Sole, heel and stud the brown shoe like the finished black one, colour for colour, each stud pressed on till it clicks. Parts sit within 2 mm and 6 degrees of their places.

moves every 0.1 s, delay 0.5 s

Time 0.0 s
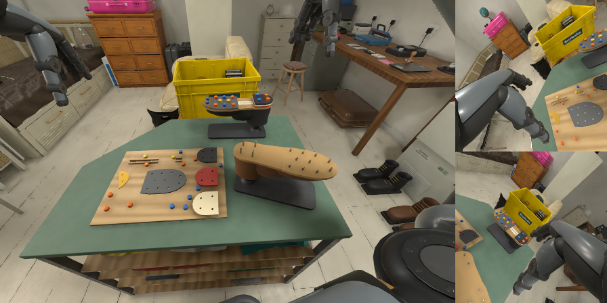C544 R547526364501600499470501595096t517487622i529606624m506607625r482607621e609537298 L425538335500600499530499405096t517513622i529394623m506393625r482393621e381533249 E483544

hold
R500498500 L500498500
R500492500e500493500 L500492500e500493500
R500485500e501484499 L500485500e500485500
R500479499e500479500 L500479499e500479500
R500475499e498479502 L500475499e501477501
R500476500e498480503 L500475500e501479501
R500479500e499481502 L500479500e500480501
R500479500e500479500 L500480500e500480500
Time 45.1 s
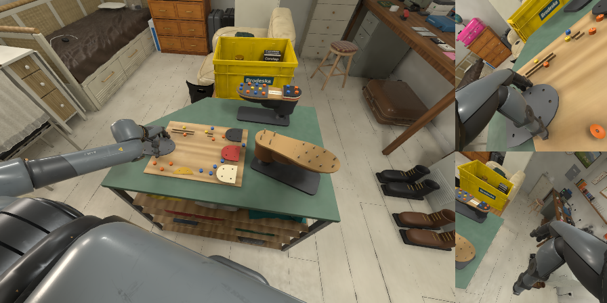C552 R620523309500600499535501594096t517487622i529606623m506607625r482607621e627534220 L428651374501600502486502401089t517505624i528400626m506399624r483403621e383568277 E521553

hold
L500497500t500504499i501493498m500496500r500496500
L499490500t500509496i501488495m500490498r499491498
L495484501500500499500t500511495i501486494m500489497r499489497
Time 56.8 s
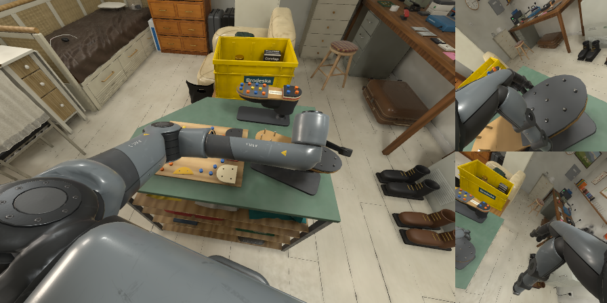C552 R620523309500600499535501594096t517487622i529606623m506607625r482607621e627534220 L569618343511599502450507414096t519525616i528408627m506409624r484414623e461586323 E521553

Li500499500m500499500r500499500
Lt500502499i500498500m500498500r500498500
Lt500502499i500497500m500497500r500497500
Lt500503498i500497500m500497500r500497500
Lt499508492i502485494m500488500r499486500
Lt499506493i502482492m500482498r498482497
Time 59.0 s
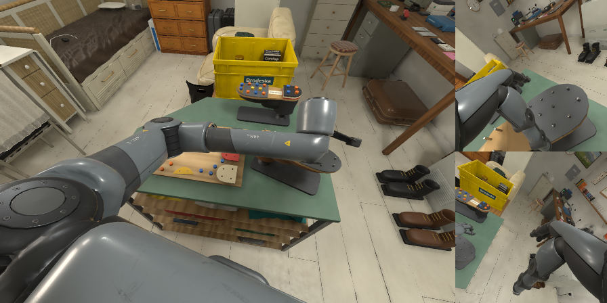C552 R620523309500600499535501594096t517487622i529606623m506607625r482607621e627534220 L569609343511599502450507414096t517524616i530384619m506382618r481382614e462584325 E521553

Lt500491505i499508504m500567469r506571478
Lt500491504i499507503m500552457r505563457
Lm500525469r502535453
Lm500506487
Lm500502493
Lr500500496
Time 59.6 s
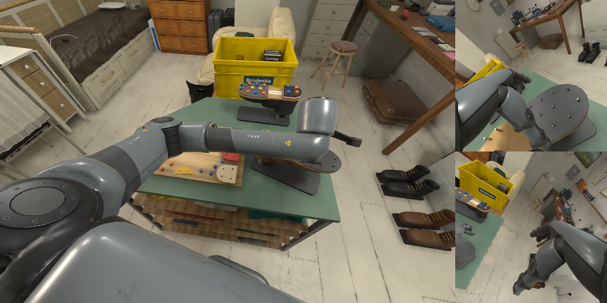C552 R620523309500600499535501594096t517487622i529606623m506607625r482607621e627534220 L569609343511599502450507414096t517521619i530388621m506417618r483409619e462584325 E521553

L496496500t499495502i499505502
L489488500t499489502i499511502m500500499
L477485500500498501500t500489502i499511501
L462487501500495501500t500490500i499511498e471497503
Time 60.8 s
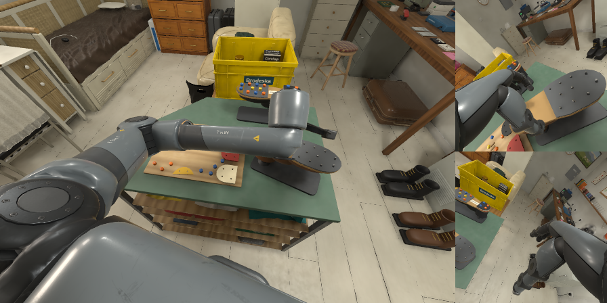C552 R620523309500600499535501594096t517487622i529606623m506607625r482607621e627534220 L545604343510599502459506409039t517492619i527418617m506456575r487460567e440584324 E521553

L452514501499491502500t500499498i500500499m500499500r500500501e460491477
L456514501499492502500t500499500i500501500m500500501e465492476
L460514500499492502500t500494498i500506497m500500499r500500498e476518465
L458516500499491502500t500501500i500501499m500501500r500499500e487548446
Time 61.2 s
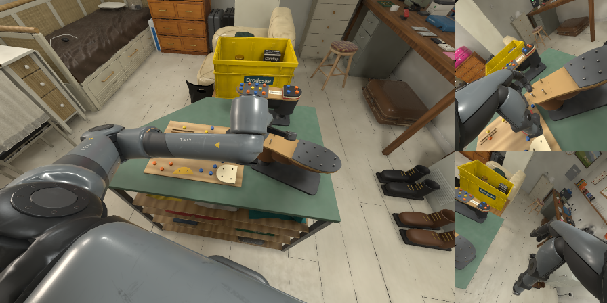C552 R620523309500600499535501594096t517487622i529606623m506607625r482607621e627534220 L522608343507600503472505404031t517487612i527423611m506456575r487460566e420584316 E521553

L453520501499491502500t500497499i500505498m500500499r500500499e491551435
L450523501499490502500t500502499i500497501m500500501r500500501e487530439
L451525500499490502500e481507450
L454527501499491502500r500500501
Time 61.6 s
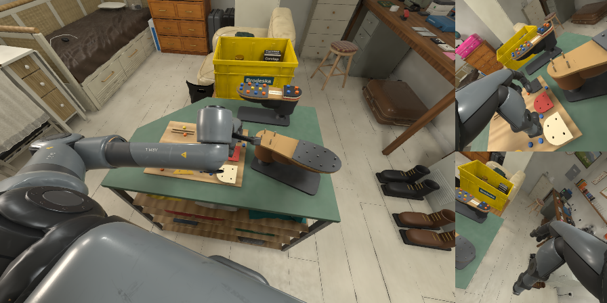C552 R620523309500600499535501594096t517487622i529606623m506607625r482607621e627534220 L499614343505600502487503401027t517484609i527425610m506456575r487460566e405585303 E521553

L457529501500492502500
L460533501500492502500
L464536500499493501500
L473535500499495501500
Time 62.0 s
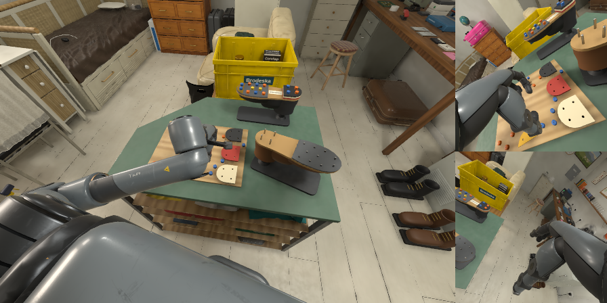C552 R620523309500600499535501594096t517487622i529606623m506607625r482607621e627534220 L481622343503600501499501400025t517483608i526427609m506456574r487460566e399598277 E521553

L482532500500497501500e498499487
L491526500e500501493
L496519500e502502496
L499510500e502502498
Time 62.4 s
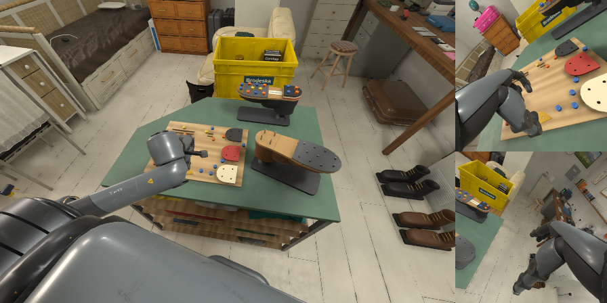C552 R620523309500600499535501594096t517487622i529606623m506607625r482607621e627534220 L460638343501600500513500401027t517484608i527425609m506456575r487460567e392594262 E521553

Le501501500
hold
hold
hold
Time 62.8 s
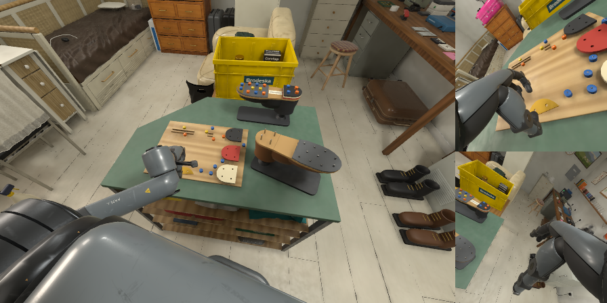C552 R620523309500600499535501594096t517487622i529606623m506607625r482607621e627534220 L455649343500600500515500401027t517484608i527425609m506456575r487460567e392594258 E521553

hold
L500501500
L501503501501502500500
L501504502
L500505501500501500500
L500506500
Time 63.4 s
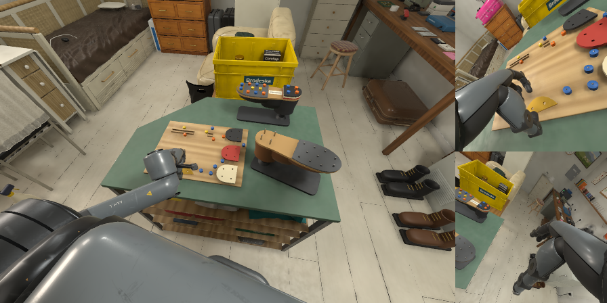C552 R620523309500600499535501594096t517487622i529606623m506607625r482607621e627534220 L455650343500600500515500401027t517484608i527425609m506456575r487460567e392595258 E521553

L500506500
L500505500
L500505500
L500506500
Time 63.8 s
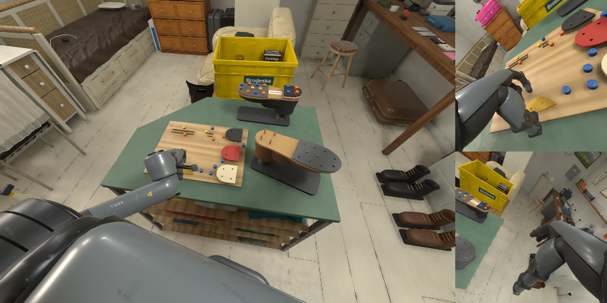C552 R620523309500600499535501594096t517487622i529606623m506607625r482607621e627534220 L455652344500600500513500401027t517484608i527425609m506456575r487460567e392595258 E521553

L500506500
L500505500
L500500500i500499500
hold
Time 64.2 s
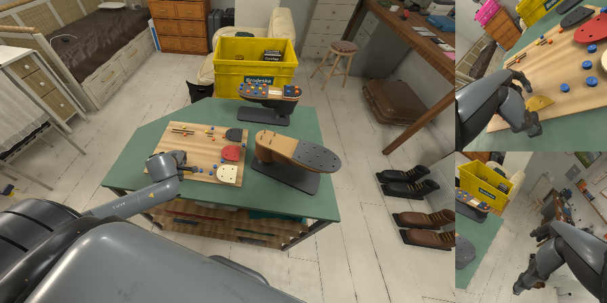C552 R620523309500600499535501594096t517487622i529606623m506607625r482607621e627534220 L455655344500600500513500401027t517484608i527425609m506456575r487460567e393596258 E521553

L500500500
hold
hold
hold
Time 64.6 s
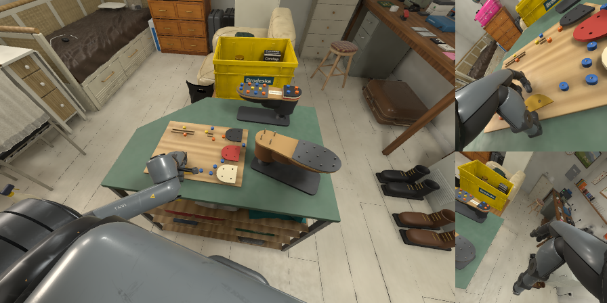C552 R620523309500600499535501594096t517487622i529606623m506607625r482607621e627534220 L455656344500600501513501401027t517484608i527424609m506456575r487460567e393596258 E521553

Lt500496500i500504500
Lt500495500i500505500
L500501500t500495500
Lt500497500i500505500
L500501500t500498500i500505500
L500502500t500498500i500505500
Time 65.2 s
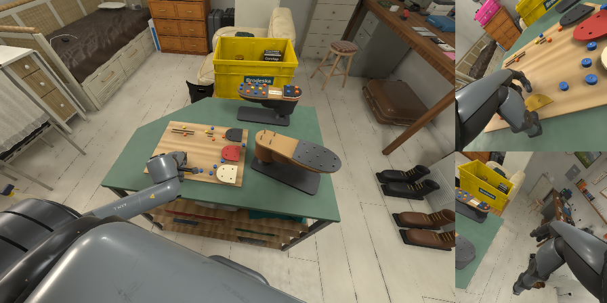C552 R620523309500600499535501594096t517487622i529606623m506607625r482607621e627534220 L455656344500600500513500401027t517484608i527424609m506456575r487460567e393596257 E521553

Lt500497500i500505500
L500501500t500497500i500505500
Lt500501500i500501500
Lt500498499i500502498m500500498r500500498
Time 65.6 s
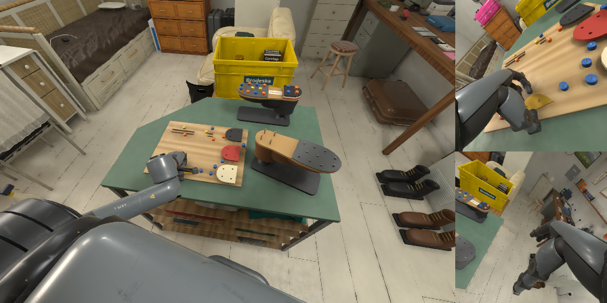C552 R620523309500600499535501594096t517487622i529606623m506607625r482607621e627534220 L455656344500600500513500401019t517478608i526430609m506456575r487460567e393596258 E521553

Lt501497499i500503498m500500497r500500497
Lt501496499i500504499
Lm500500497r500500497
Lm500500497r500500497
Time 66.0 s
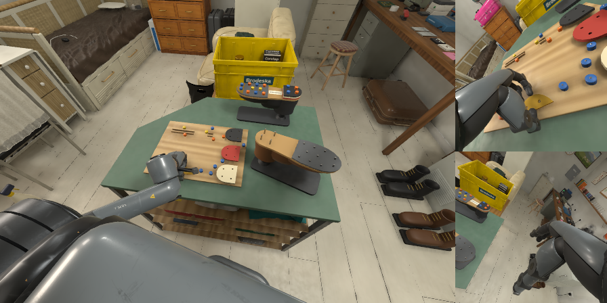C552 R620523309500600499535501594096t517487622i529606623m506607625r482607621e627534220 L455656344500600500513500401016t517478608i526434609m506456575r487460567e393596258 E521553

Lm500500497
L500497500m500500497r500500497
L500487500
L502476500500501500500t500498499m500500497r500499498
L510465499500506500500
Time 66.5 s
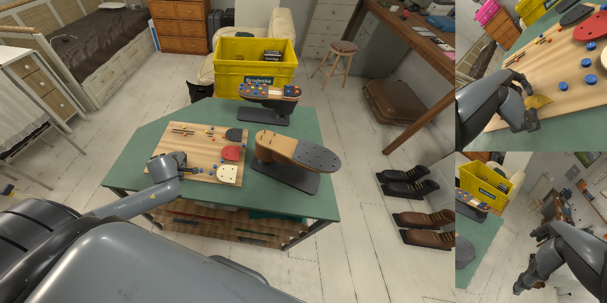C552 R620523309500600499535501594096t517487622i529606623m506607625r482607621e627534220 L455656344500600501513501401015t517476608i526433609m506456571r487460563e393596258 E521553

L519459498500510500500
L529460497500514500500m500499499r500499499e496490523
L533466497500516500500
L530475497499515500500
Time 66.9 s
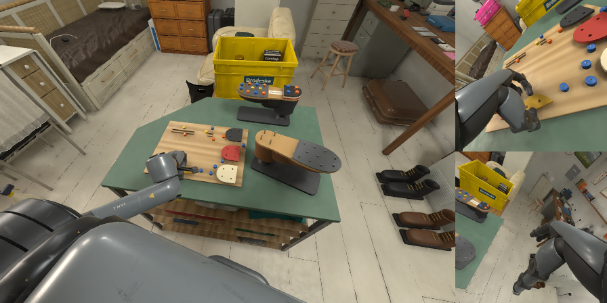C552 R620523309500600499535501594096t517487622i529606623m506607625r482607621e627534220 L456652344500600500513500401015t517476608i526433610m506456568r487459560e392595258 E521553

L526482497499513500500e513515511
L527483497500513500500e535546494
L532482496500515500500e550558490
L536482496500517500500e547542503
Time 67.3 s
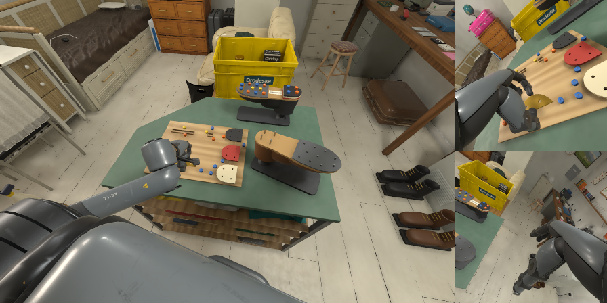C552 R620523309500600499535501594096t517487622i529606623m506607625r482607621e627534220 L465635343500600501496501400015t517476608i526433610m506456565r487458559e390591267 E521553

L537483496500518500500e531519518
L536484497500518500500
L535486497500518499500
L535487496499517499500
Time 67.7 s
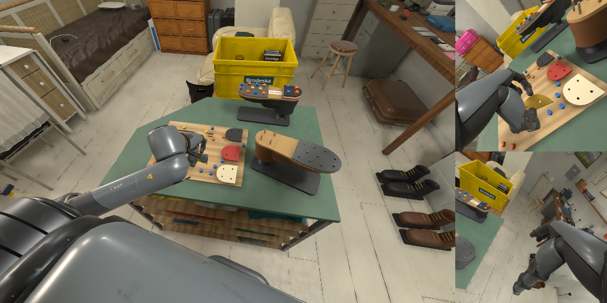C552 R620523309500600499535501594096t517487622i529606623m506607625r482607621e628534220 L478626342500600500474500403015t517476608i526433610m506455565r487458558e404606267 E521553

L536487496500517500500
L536488496500518500500
L535489496500518499500
L535489496500518499500
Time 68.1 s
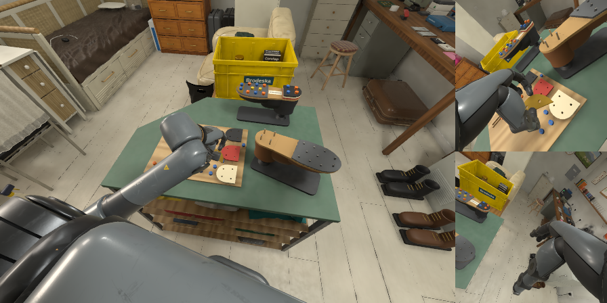C552 R620523309500600499535501594096t517487622i529606623m506607625r482607621e627534220 L494619340500600501449500414015t517476608i526433610m506455565r487458558e414611278 E521553

L535490496499518500500
L536490496500518500500
L536491496500517499500
L537492496500517499500
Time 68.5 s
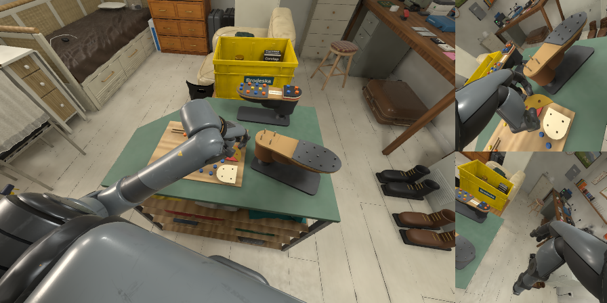C552 R620523309500600499535501594096t517487622i529606623m506607625r482607621e627534220 L510614338500600500428500431015t517476608i526433610m506455565r487458558e422610291 E521553

L537492496500518499500
L537493496500518499500
L539494496500518499500
L540494495500518500500
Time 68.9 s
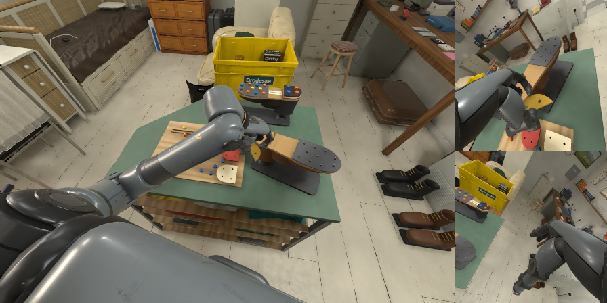C552 R620523309500600499535501594096t517487622i529606623m506607625r482607621e627534220 L526609337500600500412500453015t517476608i526433610m506455565r487458558e433607302 E521553

L541495495500517500500
L542496496500517499500
L544498496500518499500
L546500495500518499500
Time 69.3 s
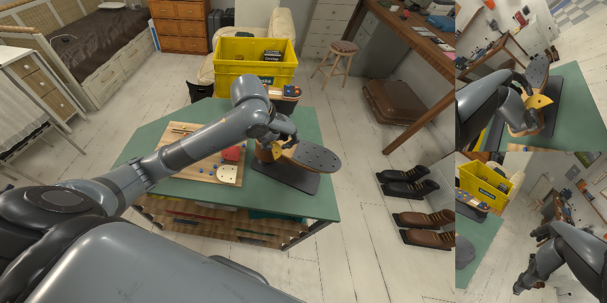C552 R620523309500600499535501594096t517487622i529606623m506607625r482607621e627534220 L543606335500600500402500479015t517476608i526433610m506455565r487458558e446602311 E521553

L547504494500517499500
L545508494500515500500e538477503
L538513496500511500500e528475505
L528516498500506499500e517478506
